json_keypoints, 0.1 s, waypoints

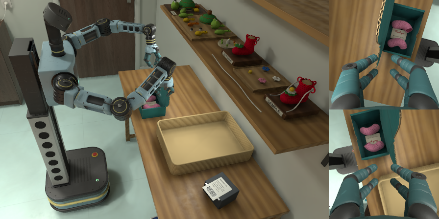R 573 -176 243, 7 31 -95, 98 -21 0, 27, tips 19 -22 131, 19 22 131, -19 22 131, -19 -22 131. L 595 142 232, 9 -28 -96, -97 -24 -2, 27, tips 19 22 131, 19 -22 131, -19 -22 131, -19 21 131. Base. Camera 211 -1249 1070, 25 72 -64, 96 -28 7
{"right": {"points": [564.1, -213.2, 357.2, 549.6, -171.2, 243.3, 595.8, -181.3, 243.5], "thumb": [18.6, -21.7, 131.2], "index": [18.6, 21.8, 131.0], "middle": [-18.6, 21.8, 131.0], "ring": [-18.6, -21.8, 131.0]}, "left": {"points": [584.3, 175.4, 347.0, 571.7, 136.3, 231.8, 617.8, 147.7, 232.7], "thumb": [18.6, 22.0, 131.0], "index": [18.6, -21.7, 131.1], "middle": [-18.6, -21.6, 131.2], "ring": [-18.6, 21.4, 131.2]}, "base": [0.0, 0.0, 0.000]}

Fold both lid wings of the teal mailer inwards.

{"right": {"points": [607.8, -181.9, 348.1, 585.9, -149.0, 232.4, 633.2, -150.9, 232.6], "thumb": [18.6, -21.9, 131.2], "index": [18.6, 22.1, 131.1], "middle": [-18.6, 22.1, 131.1], "ring": [-18.6, -22.1, 131.1]}, "left": {"points": [612.3, 179.1, 346.2, 589.8, 146.8, 230.4, 637.7, 149.1, 230.4], "thumb": [18.6, 22.4, 131.5], "index": [18.6, -22.5, 131.1], "middle": [-18.6, -21.7, 131.2], "ring": [-18.6, 21.7, 131.3]}, "base": [0.1, -0.1, 0.000]}
